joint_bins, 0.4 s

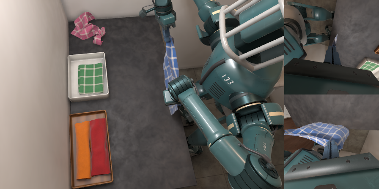R joints 107 76 -78 131 132 -95 53, 265 -220 301, -17 35 -92, 13 -92 -38, 3. L joints 139 33 -117 125 -37 68 159, 268 73 280, -24 -15 -96, 97 -5 -23, 2. Torso joints 325. Camera 511 372 1063, -12 -40 -91, -99 15 6

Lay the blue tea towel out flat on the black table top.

125 131 125 138 123 134 148 0 132 129 129 131 131 134 130 0 128
